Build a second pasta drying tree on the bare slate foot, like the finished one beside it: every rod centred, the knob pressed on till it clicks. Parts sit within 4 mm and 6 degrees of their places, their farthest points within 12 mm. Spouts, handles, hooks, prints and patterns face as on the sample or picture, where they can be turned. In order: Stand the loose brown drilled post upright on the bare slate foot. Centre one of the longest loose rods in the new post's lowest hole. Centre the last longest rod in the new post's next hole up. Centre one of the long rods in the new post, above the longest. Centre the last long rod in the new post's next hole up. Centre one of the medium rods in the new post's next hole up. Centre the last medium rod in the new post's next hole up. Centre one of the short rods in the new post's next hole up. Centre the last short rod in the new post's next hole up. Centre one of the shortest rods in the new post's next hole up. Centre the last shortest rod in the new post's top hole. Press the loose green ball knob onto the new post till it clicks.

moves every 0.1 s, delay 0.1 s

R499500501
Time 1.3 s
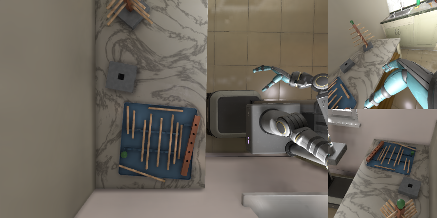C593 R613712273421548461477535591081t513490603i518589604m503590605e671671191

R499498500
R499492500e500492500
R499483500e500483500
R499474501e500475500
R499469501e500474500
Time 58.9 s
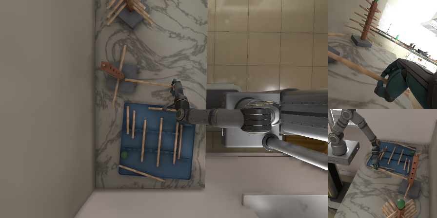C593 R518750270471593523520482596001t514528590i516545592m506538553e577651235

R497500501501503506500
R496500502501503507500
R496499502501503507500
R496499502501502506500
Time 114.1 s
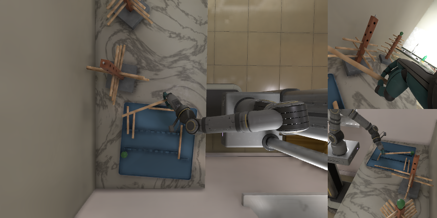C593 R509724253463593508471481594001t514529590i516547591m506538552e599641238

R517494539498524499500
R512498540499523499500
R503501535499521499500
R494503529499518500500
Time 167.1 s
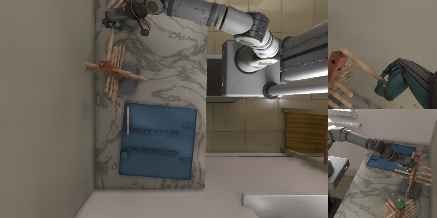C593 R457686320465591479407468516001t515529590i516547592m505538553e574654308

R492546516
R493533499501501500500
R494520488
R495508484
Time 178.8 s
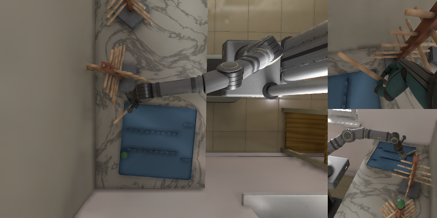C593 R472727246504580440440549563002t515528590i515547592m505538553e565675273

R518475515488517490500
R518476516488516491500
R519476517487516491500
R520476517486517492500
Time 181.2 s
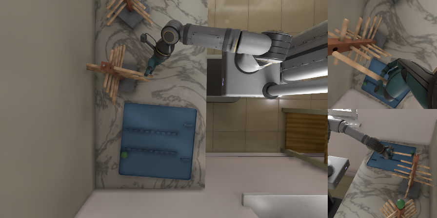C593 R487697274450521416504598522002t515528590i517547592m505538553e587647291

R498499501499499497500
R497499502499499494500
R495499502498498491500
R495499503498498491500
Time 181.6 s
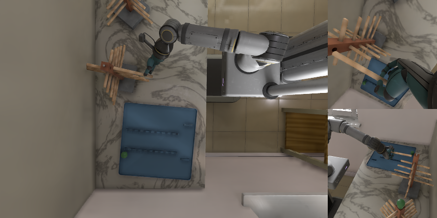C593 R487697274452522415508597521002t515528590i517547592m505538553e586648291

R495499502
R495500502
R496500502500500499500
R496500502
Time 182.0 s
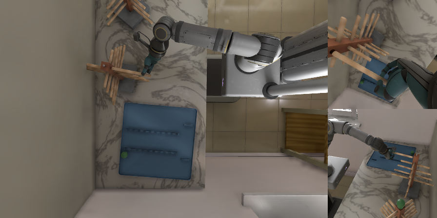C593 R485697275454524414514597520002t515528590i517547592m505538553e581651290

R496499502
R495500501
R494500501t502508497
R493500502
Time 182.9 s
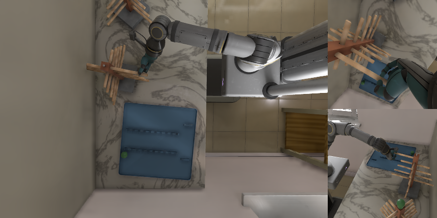C593 R482697276454524414515597520002t515528591i517547592m505538553e578653290

R477499505
R466500507
R461501508500500501500t502509496i500491494
R464501508t503511495i501489493
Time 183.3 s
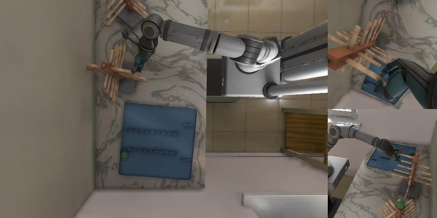C593 R474697277455525414515597520002t515528591i517547592m505538553e572657291

R468501507t503513493i501488491
R475500506t503515492i503487491
R481500505t503516491i503486490
R487500504t503518489i503484488
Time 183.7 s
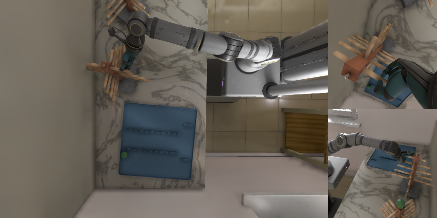C593 R463697279455525414514597520002t515528590i516547591m505538553e561669297

R491500502
hold
R497501501t503518490
hold
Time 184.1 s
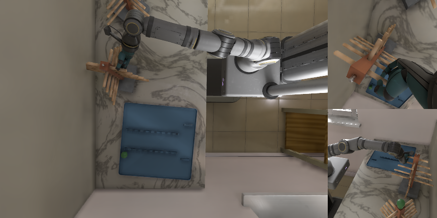C593 R460697280454524414514597520001t515528590i516547591m505538553e557676302

hold
hold
R499500501
R498500501
hold
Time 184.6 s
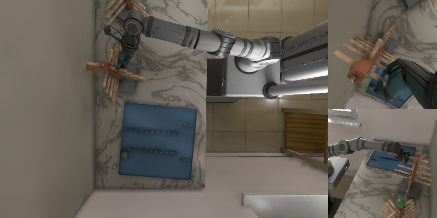C593 R460697280454524414513597520001t515529590i516547591m505538553e556677303

hold
hold
hold
Rt502509496i502491495
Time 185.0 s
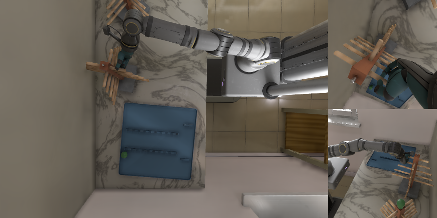C593 R460697280454524414514597520001t515529590i516547591m505538553e556678304

Rt500501500i500499500
Rt500499500i499501500
Rt499498500
Rt500498499i499502499
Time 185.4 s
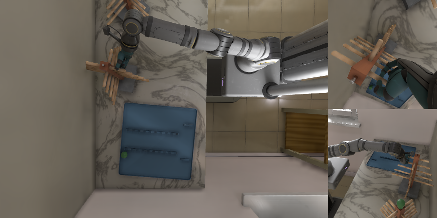C593 R460697280454524414514597520004t516527591i517548592m505538553e555678304

Rt500497499i500503499
R500500501t499495501i498507500m500499504
Rt499496500m500500505
Rt499499500m500500505
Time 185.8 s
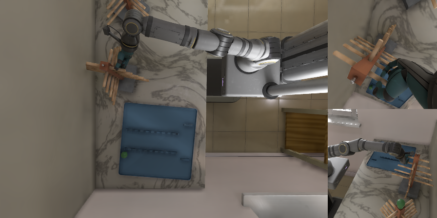C593 R460697280454524414514597520010t515523591i516553592m505537555e556678304

Ri499501500m500500505
R503497506m500499504
R510493515t500501500m500499504
R521491519
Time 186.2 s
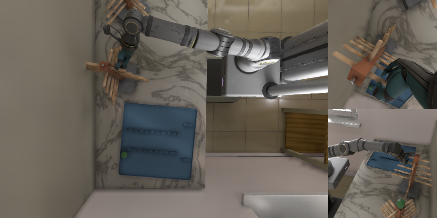C593 R460697281454524414514597520011t515523590i515555592m505537561e556678304

R534492515
R542496507e538451474
R542499502
R532501501
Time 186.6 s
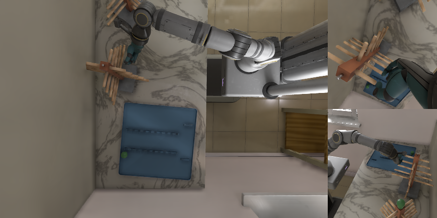C593 R471694285454524414513597520010t515523590i515555592m505536562e565663298

R518501501
hold
hold
R500500501
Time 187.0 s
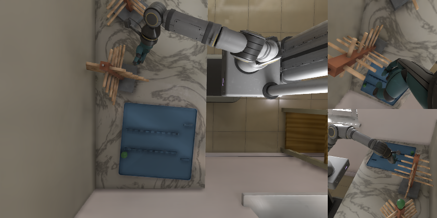C593 R477695285454524414514597520010t515523590i515555592m505536562e572656294

hold
B500503500
B500512500
B500525500
B500538500
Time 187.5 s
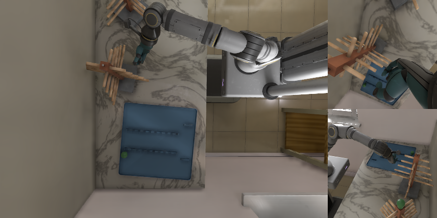C593 R477695284454524414514597520010t515523590i515555592m505536562e572656292

B501548500
B501556501
B500562501
B500565500
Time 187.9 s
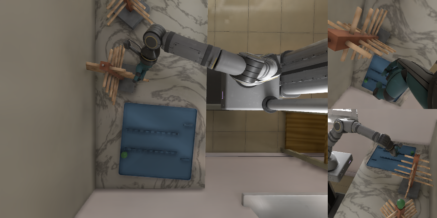C593 R477695264454524414514597520010t515523590i515555592m505536562e572656273

B501564500
B501561501
B500555501
B500547500
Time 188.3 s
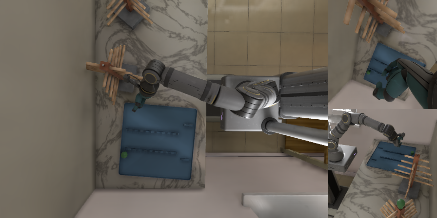C593 R476695236455524414514597520010t515523590i515555592m505536562e571656246

B500536500
B501523500
B500510500
hold
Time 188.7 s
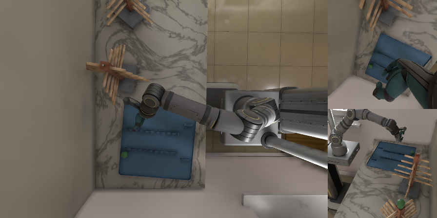C593 R476695220455524414514597520010t515523590i515555592m505536562e571656230

hold
hold
hold
hold
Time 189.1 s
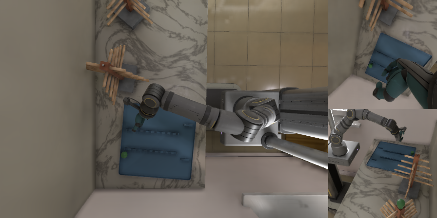C593 R476695220455524414514597520010t515523590i515555592m505536562e571656229

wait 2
Rt500498503i499503504m500500503
Rt500490510i499513511m499503517
Rt499477514i501525513m498521536
Rt501472510i502528507m498542538
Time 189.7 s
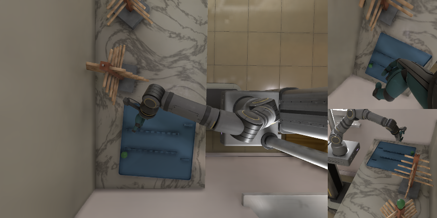C593 R476695220455524414514597520015t515521594i514560597m505536568e571656229

Rt499477503i502517502m499549525
Rt499487499i503509499m500532508
Rt498494499m500518500
hold
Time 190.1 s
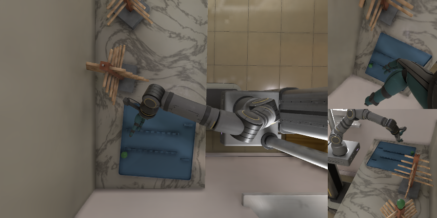C593 R476695220455524414514597520080t514492604i516587605m503583606e571656229

hold
R502503498503496499500t500509501i500495501m500494500
R504506495507492498500t500511501i500490501m500488500
R506510492511487497500t500513501i500487501m500488500
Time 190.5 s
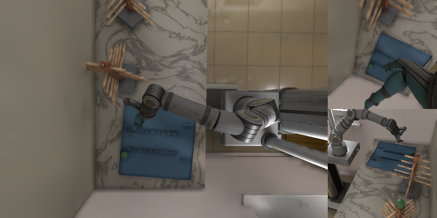C593 R477695220455525414514597521081t513492604i517587605m503588605e571656229

R507512490513485497500t500510500i500489500m500489500
R507514489515484498500t500505500i500499500m500499500
R508514489515483498500t500516499i500492500m500495499
R508514488516483499500t500502500i500497500m500497500
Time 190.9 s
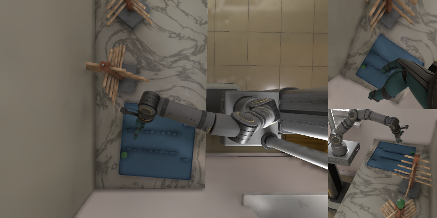C593 R479699216471539413512592537057t513505605i517574606m503575605e568659227

R508514488516483499500t500510500i500494500m500495500
R508514488516483500500t500495500i500501499m500499500
R508514488515483501500
R508515488515483502500
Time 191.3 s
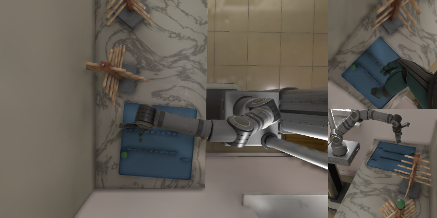C593 R483705212489556418504583556045t513513605i517570606m503571605e567662223

R509515488515483503500
R509515488515483504500
R509515488515483505500t500499500
R509515488515483505500
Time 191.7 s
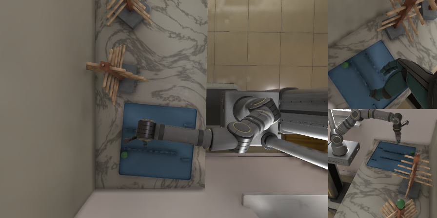C593 R486711208503570428488571569052t513508605i517572605m503572605e569662218

R509515488515483506500
R508515488514483507500
R509515487514483508500
R509516488513483508500e519496481
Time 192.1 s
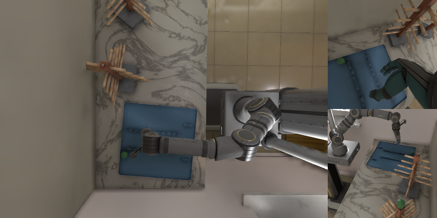C593 R489717204511582443469557576052t513507605i517572605m503572605e573661212

R509516488513483509500
R509517488512483509500
R509516488512483510500
R509517489511483511500
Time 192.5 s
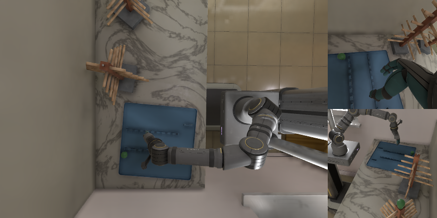C593 R492723200512591460448541575052t513507605i517572605m503572605e580659206

R509517489511483511500
R509518489510483512500
R509518490510483512500
R508519490509483513500
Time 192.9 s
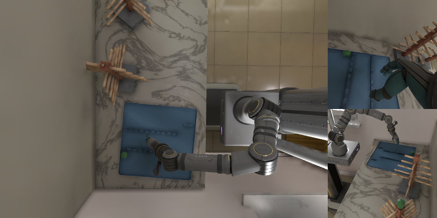C593 R495729196507596474429523567052t513507605i517572605m503572605e588657201

R508519491508483513500
R507519491507483514500
R507520492507483514500
R506521493506483514500
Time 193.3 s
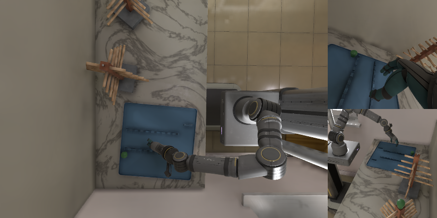C593 R498736193496599485415504552052t513507605i517572605m503572605e595657198

R505521494505484514500
R503518497504486513500
R501515498503488511500
R500512500502490509500
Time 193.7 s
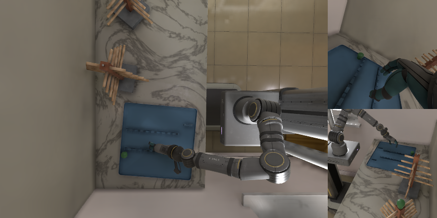C593 R499743191482598490407486534052t513507605i517572605m503572605e599659194

R500510500501492507500
R499506501500495505500
R499504501500497503500
R499502501
